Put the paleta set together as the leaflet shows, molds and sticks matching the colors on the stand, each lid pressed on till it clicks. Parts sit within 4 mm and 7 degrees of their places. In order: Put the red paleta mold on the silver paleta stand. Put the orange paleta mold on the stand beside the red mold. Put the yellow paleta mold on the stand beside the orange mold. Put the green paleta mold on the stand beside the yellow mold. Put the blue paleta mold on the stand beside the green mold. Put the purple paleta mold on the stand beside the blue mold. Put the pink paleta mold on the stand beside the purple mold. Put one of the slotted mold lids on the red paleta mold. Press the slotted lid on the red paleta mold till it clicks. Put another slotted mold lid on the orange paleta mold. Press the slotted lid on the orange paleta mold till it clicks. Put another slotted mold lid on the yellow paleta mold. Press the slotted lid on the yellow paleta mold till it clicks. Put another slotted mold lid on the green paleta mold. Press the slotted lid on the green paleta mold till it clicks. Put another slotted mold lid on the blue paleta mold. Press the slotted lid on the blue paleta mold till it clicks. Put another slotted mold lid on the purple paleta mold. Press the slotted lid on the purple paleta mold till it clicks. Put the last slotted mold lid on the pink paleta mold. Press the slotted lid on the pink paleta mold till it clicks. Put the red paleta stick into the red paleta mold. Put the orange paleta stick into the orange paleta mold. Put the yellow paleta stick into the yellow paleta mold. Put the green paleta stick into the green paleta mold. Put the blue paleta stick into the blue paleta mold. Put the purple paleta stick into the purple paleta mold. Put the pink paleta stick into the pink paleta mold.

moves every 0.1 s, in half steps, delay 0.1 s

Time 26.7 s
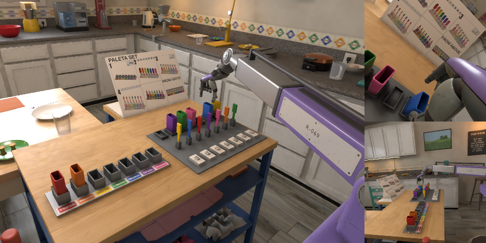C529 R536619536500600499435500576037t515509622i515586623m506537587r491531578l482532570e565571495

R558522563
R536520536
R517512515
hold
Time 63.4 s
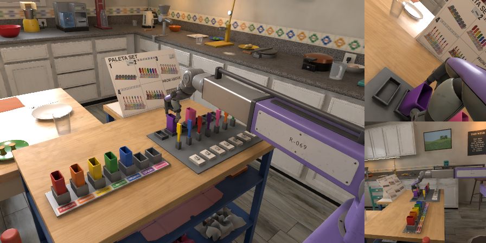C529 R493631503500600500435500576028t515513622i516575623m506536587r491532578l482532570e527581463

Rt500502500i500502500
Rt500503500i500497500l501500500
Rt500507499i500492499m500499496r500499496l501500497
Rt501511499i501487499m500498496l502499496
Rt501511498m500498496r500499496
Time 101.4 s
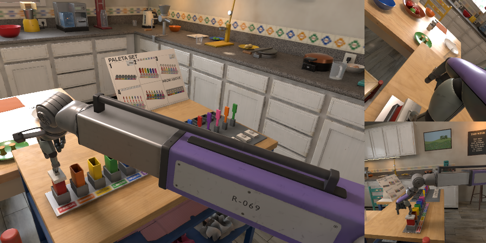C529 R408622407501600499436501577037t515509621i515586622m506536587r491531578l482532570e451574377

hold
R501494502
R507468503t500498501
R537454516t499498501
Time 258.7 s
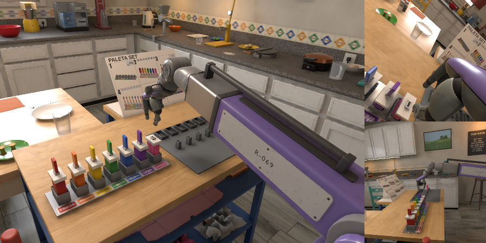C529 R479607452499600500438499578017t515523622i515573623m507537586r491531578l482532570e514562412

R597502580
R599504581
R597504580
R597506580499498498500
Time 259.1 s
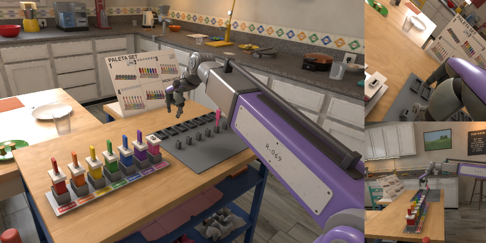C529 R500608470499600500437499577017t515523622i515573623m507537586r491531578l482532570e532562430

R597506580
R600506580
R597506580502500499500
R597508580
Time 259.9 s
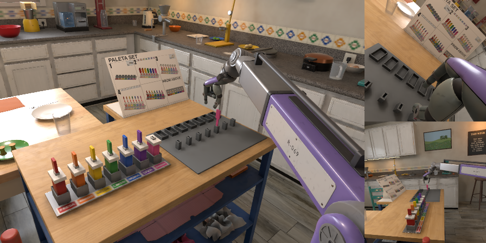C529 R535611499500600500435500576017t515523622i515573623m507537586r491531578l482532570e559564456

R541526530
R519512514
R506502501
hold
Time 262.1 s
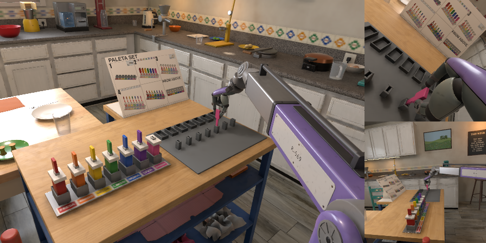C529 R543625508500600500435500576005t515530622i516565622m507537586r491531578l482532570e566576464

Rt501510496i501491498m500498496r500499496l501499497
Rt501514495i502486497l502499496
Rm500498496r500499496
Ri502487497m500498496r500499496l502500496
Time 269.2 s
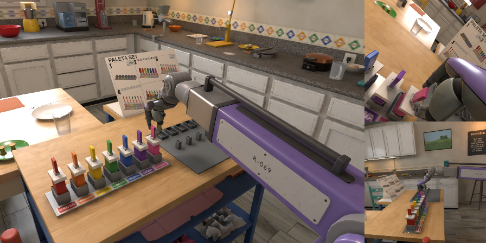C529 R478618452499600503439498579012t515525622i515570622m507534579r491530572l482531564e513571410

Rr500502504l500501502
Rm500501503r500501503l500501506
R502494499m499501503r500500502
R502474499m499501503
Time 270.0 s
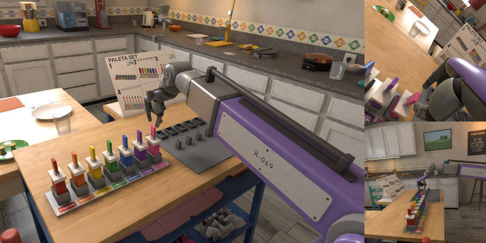C529 R479606451499600503439497579013t515525622i515570622m506536586r491531578l482532570e513561410

R515408486
R524428477
R526452474
R520478480
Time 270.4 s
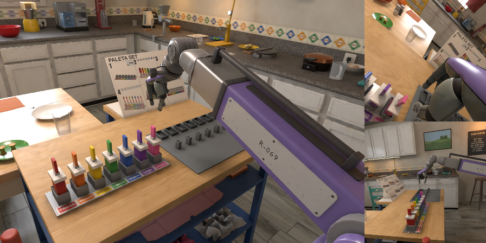C529 R482592448499600503439497579013t515525622i515570622m506536587r491531578l482532570e516549407

hold
hold
hold
hold
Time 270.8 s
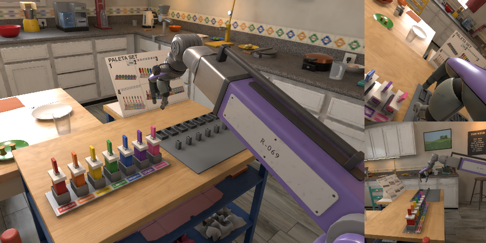C529 R483591447499600503439497579013t515525622i515570622m506536587r491531578l482532570e517549406

hold
hold
hold
hold
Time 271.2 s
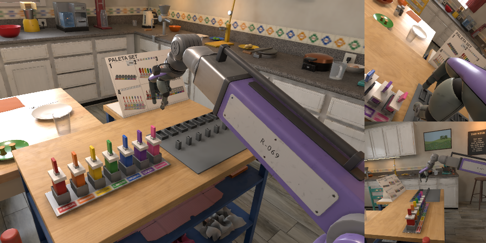C529 R483591447499600503439498579013t515525622i515570622m506536587r491531578l482532570e517549406

hold
hold
hold
hold
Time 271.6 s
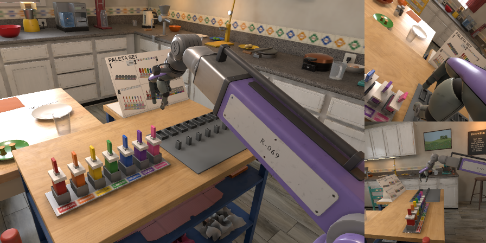C529 R483591447499600503439498579013t515525622i515570622m506536587r491531578l482532570e517549406

done
